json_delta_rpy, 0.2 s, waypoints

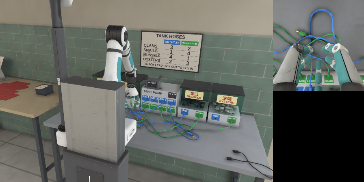R 467 51 128, 0 0 -100, 81 59 0, 40, tips 0 -28 146, 26 -8 146, 17 23 146, -16 22 146, -27 -9 146. Base. Camera -838 -469 751, 88 32 -34, 35 -94 2

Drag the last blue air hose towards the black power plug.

{"arm": {"position": {"x": -3.1, "y": -4.3, "z": -0.1}, "rotation": {"roll": 0.0, "pitch": -0.1, "yaw": 0.4}, "thumb": {"thumb_x": 0.0, "thumb_y": -0.1, "thumb_z": 0.0}, "index": {"index_x": -0.7, "index_y": 0.0, "index_z": 0.0}, "middle": {"middle_x": 0.1, "middle_y": 0.0, "middle_z": 0.0}, "ring": {"ring_x": 0.0, "ring_y": 0.6, "ring_z": 0.1}, "little": {"little_x": 0.6, "little_y": -0.1, "little_z": 0.0}}}
